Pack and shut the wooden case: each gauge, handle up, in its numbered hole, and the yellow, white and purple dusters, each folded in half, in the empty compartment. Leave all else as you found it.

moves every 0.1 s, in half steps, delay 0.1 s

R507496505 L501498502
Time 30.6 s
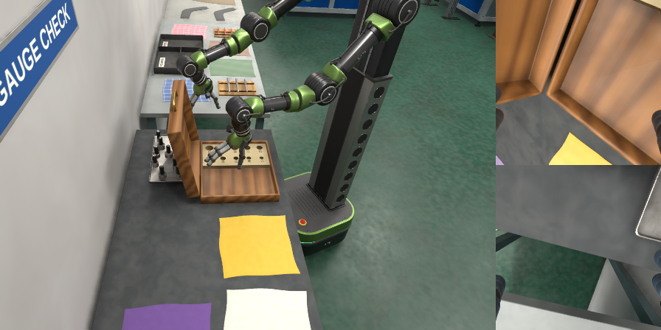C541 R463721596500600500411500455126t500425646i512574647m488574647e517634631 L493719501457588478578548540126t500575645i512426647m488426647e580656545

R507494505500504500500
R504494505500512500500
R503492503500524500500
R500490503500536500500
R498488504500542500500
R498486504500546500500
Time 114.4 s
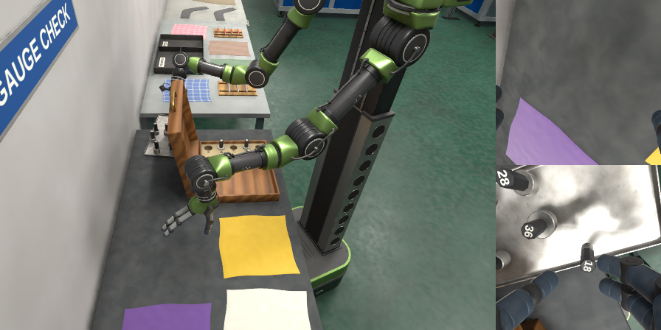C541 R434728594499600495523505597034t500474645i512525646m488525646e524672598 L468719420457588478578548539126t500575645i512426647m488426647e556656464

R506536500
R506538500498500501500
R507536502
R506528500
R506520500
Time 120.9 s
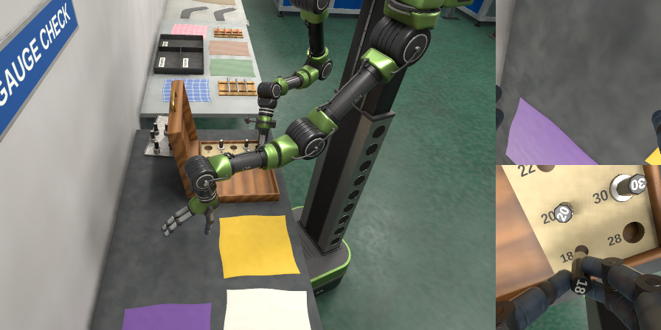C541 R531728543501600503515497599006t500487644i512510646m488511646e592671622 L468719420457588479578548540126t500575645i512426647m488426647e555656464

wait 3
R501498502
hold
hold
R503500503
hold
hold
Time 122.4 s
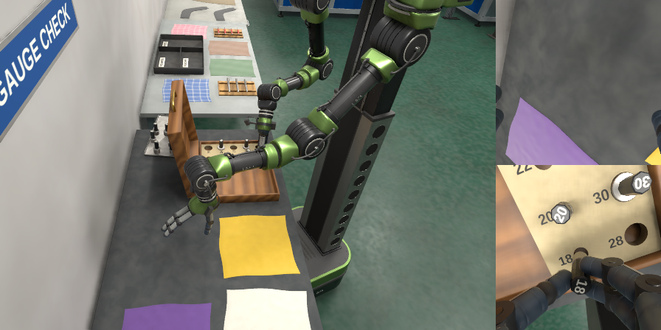C541 R531730544500600502514498599006t500487644i512510646m488511646e593670622 L468719420457588479578548540126t500575645i512426647m488426647e555656464

R503510503
R504512502
R504510502498500501500
R503510500
R501510502
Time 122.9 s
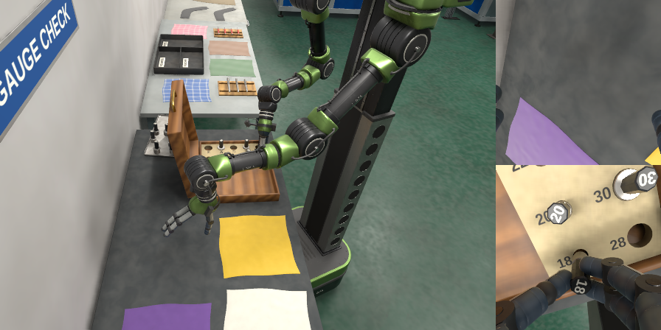C541 R531732544500600500514500599006t500487644i512510646m488511646e594670623 L468719420457588479578548540126t500575645i512426647m488426647e555656464

R501512502
R503498500
hold
hold
R501498502
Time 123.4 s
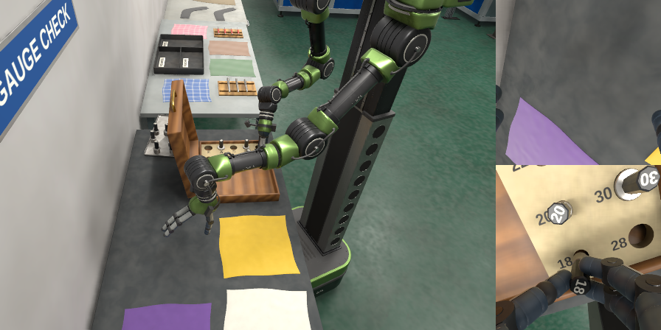C541 R531732544500600500514500599005t500487645i512509646m488510645e594670623 L468719420457588479578548540126t500575645i512426647m488426647e555656464

hold
Rm500489496
hold
R501496502
hold
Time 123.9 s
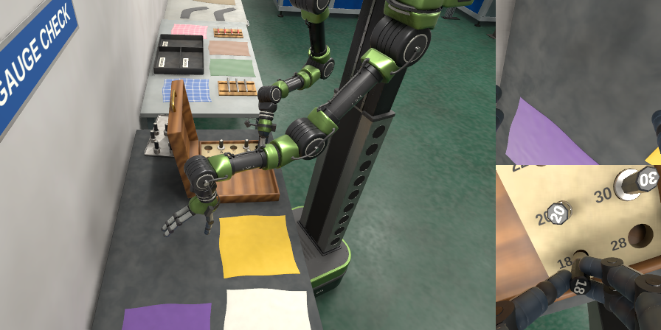C541 R531732544500600500514500599006t500487645i512509646m488510646e594670623 L468719420457588479578548540126t500575645i512426647m488426647e555656464

R501500502
R501504502
hold
R501504502
R501504502
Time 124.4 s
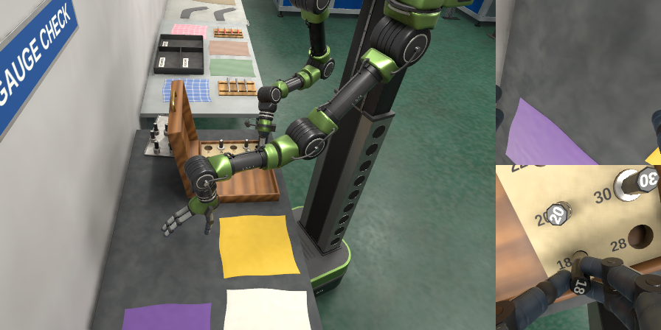C541 R531733544500600500514500599006t500487645i512509646m488510646e594670623 L468719420457588479578548540126t500575645i512426647m488426647e555656464

R501506502
R503506500
R502506499
R502504499
R501504502
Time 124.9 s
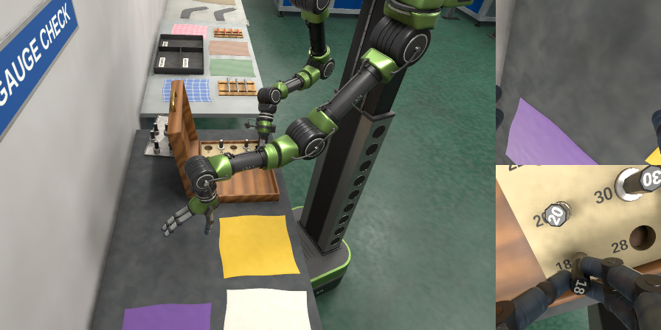C541 R531734544500600500514500599006t500487645i512509646m488510646e594670623 L468719420457588479578548540126t500575645i512426647m488426647e555656464

R501504502
R501504502
R503504500
R503504500
R503506500
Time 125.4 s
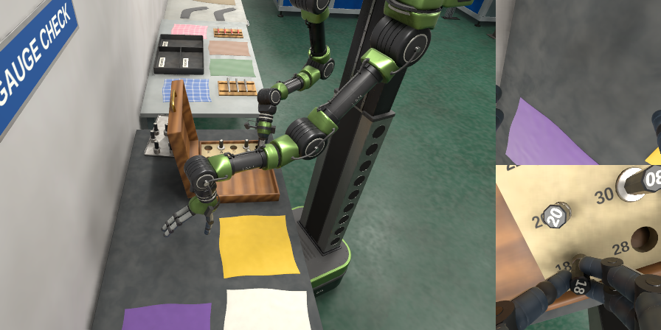C541 R531735544500600500514500599006t500487645i512509646m488510646e594670623 L468719420457588479578548540126t500575645i512426647m488426647e555656464

hold
R501504502
R501504502
R501506502
hold
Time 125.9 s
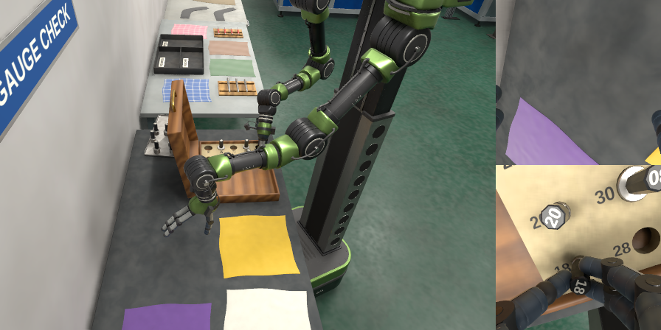C541 R531736544500600500514500599006t500487645i512509646m488510646e594670622 L468719420457588479578548540126t500575645i512426647m488426647e555656464

R502502499
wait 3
Rt500507497i500494497m500494497
Rt500501500i500499500m500499500
Rt500499500i500501500m500501500
Rt500497500i500502500m500502500
Rt500496500i500504500m500504500
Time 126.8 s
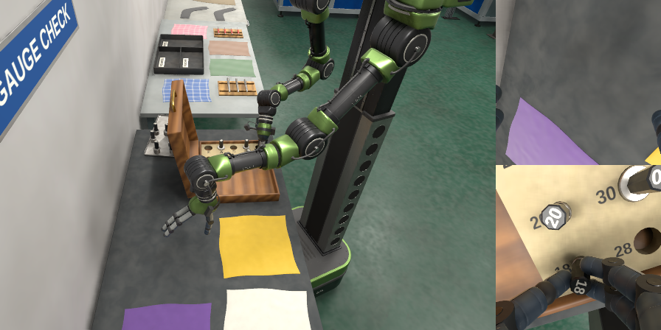C541 R531737544500600500514500599008t500486645i512511646m488512646e594670622 L468719420457588479578548540126t500575645i512426647m488426647e555656464

Rt500492500i500509500m500508500
Rt500489500i500515500m500513500
Rt500492500i500511500m500510500
hold
hold
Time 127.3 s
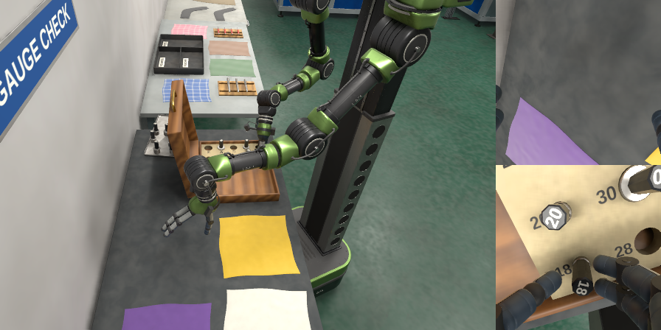C541 R531737544500600500514500599032t500475645i512524646m488524646e594670622 L468719420457588479578548540126t500575645i512426647m488426647e555656464

hold
hold
R501480502
R500460503
R487444509
R469440516500502500500
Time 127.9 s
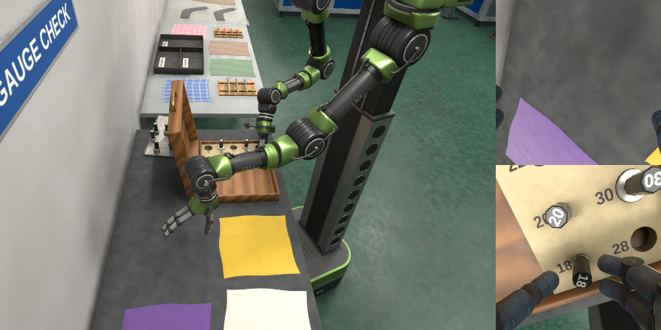C541 R530732544500600500514500599034t500474645i512525646m488525646e595670622 L468719420457588479578548540126t500575645i512426647m488426647e555656464

R443450526500506500500
R423464536500508500500
R406478545500510500500
R401484547500510500500
R399484549500510500500
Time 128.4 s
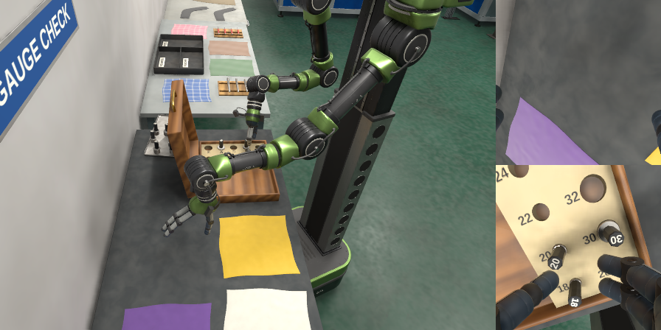C541 R514724552500600499520501598034t500474645i512525646m488525646e595674606 L468719420457588479578548540126t500575645i512426647m488426647e555656464

R399484549500508500500
R402484552500508500500
R406486553500510503500
R416490565500512503500
R428492576500514503500
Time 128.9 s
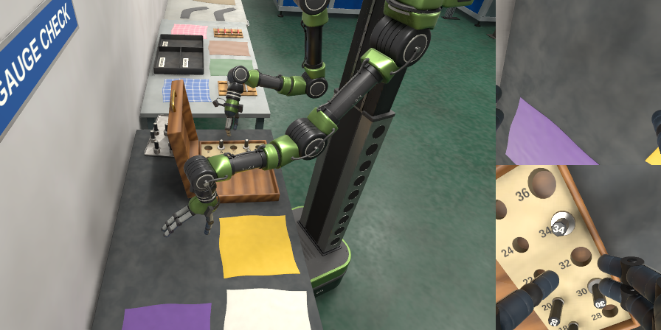C541 R492721563499600498527502596034t500474645i512525646m488525646e582679594 L468719420457588479578548540126t500575645i512426647m488426647e555656464

R439496588500514500500
R444496594500514500500
R446498596500514500500
R442498591501516502500
R429500573501518502500
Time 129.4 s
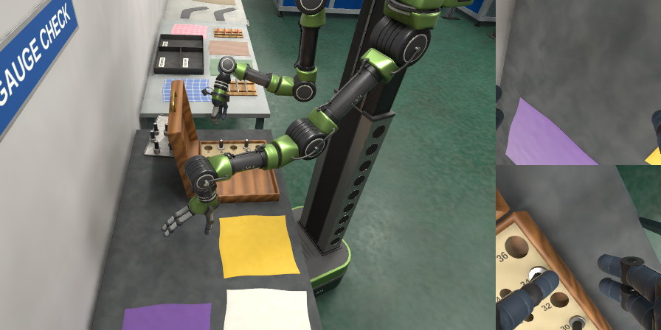C541 R479721582499600497537503593034t500474645i512525646m488525646e571680590 L468719420457588479578548540126t500575645i512426647m488426647e555656464

R416500555500520500500
R403500538498520501500
R396500524498520501500
R393504509500518503500
R394508497500516503500
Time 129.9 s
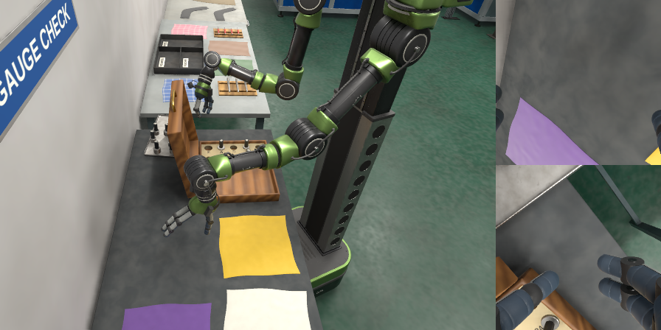C541 R458721590499600497550504586034t500474645i512525646m488525646e552680593 L468719420457588478578548539126t500575645i512426647m488426647e555656464

R393514487500512503500
R393516482498512501500
R394516479498510501500
R397516476498510501500
R404514478500510503500
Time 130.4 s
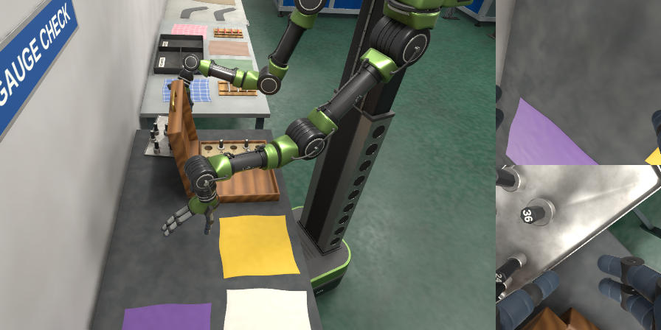C541 R435725586499600496557504582034t500474645i512525646m488525646e532676594 L468719420457588478578548539126t500575645i512426647m488426647e556656464

R413512480500510503500
R433510484
R451506490500506503500
R473502494
hold
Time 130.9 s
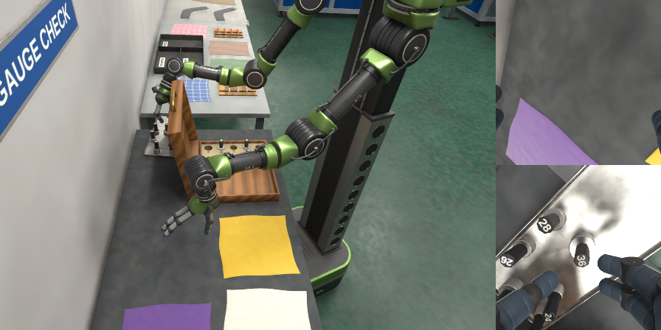C541 R420728583497600496562505579034t500474645i512525646m488525646e520670594 L468719420457588478578548539126t500575645i512426647m488426647e556656464

hold
hold
hold
hold
R503506500
R503516500
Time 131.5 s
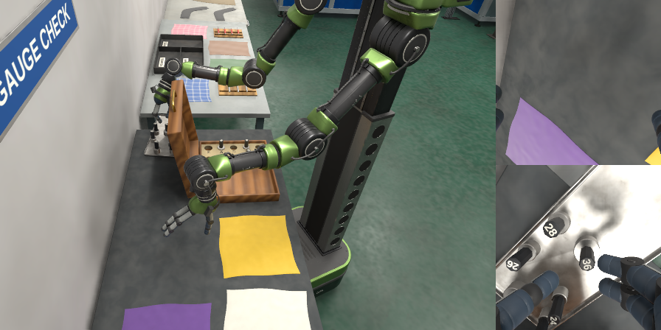C541 R420728583497600496562505578034t500474645i512525646m488525646e519670594 L468719420457588478578548539126t500575645i512426647m488426647e556656464

R504528499
R504534499
R504536499
R503534500
R503528500
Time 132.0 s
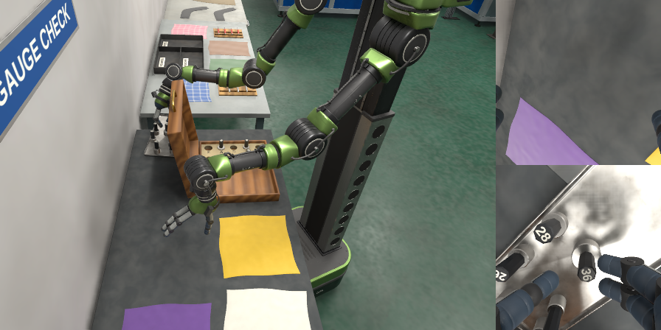C541 R420735583497600496562505578034t500474645i512525646m488525646e519670594 L468719420457588478578548539126t500575645i512426647m488426647e556656464

R503520500
hold
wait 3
R503498500t500504500i500496500m500496500
hold
Rt500504501
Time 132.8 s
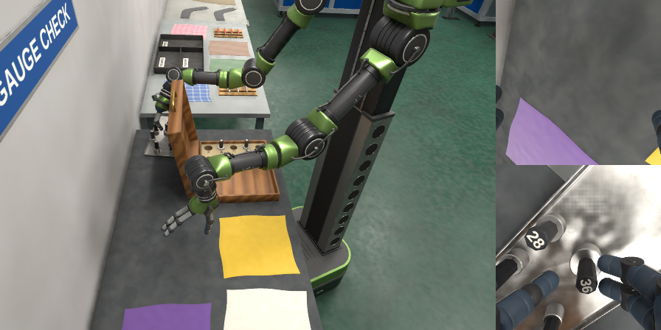C541 R420738583497600496562505578031t500476645i512524646m488523646e519670594 L468719420457588478578548539126t500575645i512426647m488426647e556656464

Rt500504500i500496500m500496500
Rt500504500i500496500m500496500
Rt500505500i500496500m500496500
Rt500504500i500496500m500496500
Rt500504500i500496500m500496500
Rt500504500i500496500m500501500
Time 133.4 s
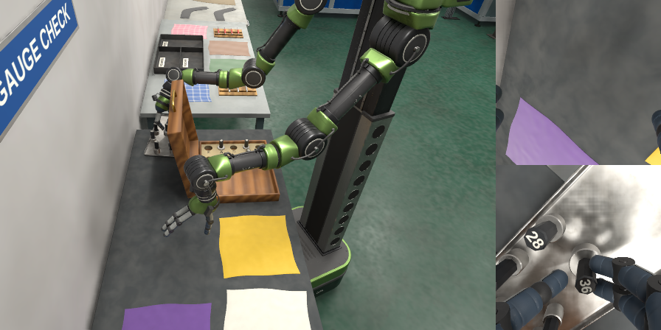C541 R420738583497600496562505578017t500483645i512517646m488518646e519670594 L468719420457588478578548539126t500575645i512426647m488426647e556656464

Rt500504500i500496500
Rt500504500i500499500
Rt500504500i500501500
Rt500501500i500499500m500499500
Rt500504498i500495498m500496499
Rt500505497i500492497m500494498
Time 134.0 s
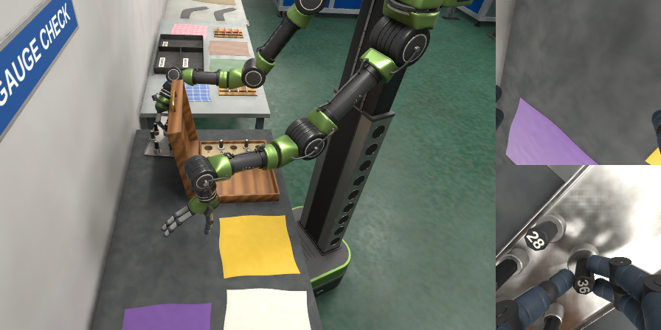C541 R420738583497600496562505578012t500488646i512516647m488519646e519670594 L468719420457588478578548539126t500575645i512426647m488426647e556656464

Ri500493498
Rt500506497i500493498m500495498
Rt500508497m500494498
Rt500509496i500493497m500493498
Ri500493498
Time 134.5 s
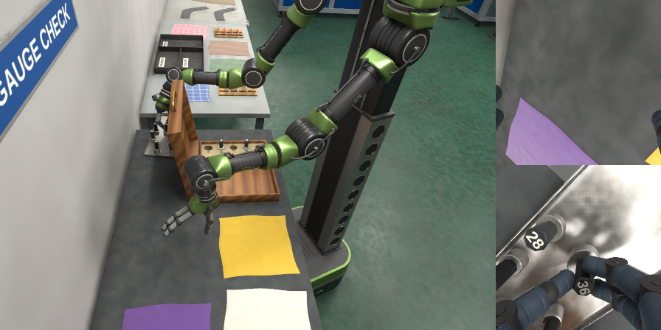C541 R420738583497600496562505578007t500490644i512512646m488516645e519670594 L468719420457588478578548539126t500575645i512426647m488426647e556656464

Rt500508497
Ri500494498m500492498
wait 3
R504496499
hold
hold
